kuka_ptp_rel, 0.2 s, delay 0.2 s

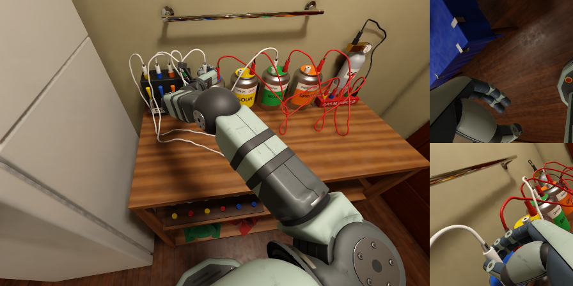R joints 110 -9 6 54 63 14 115, 738 -312 234, 97 -22 -11, -22 -98 1, 10, tips 15 28 103, 20 50 107, 5 50 104, -8 36 47. L joints 158 -2 -72 121 15 -70 8, 119 439 251, -32 -70 -63, 40 -71 58, 26, tips 13 -20 104, 20 -59 105, 5 -59 105, -8 -34 56. Torso joints 595. Base. Head -27 50. Camera 120 -34 585, 57 -30 -77, -46 -89 0

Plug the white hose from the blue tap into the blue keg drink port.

R: PTP_REL {A1 1.30, A2 0.70, A3 1.23, A4 1.84, A5 -0.03, A6 0.60, A7 2.11}
R: GRIP(0.3)
L: PTP_REL {A1 0.04, A2 0.04, A3 -0.20, A4 0.07, A5 0.00, A6 0.12, A7 -0.19}
